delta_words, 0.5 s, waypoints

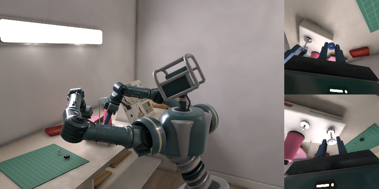R -190 435 1222, -37 93 -4, 10 0 -99, 31. L -303 437 1174, 4 91 42, -99 0 10, 23. Base. Camera 553, 1 21 98, 100 -3 0

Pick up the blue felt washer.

R down 6 close 4 L left 1 down 1 close 3 B500500500
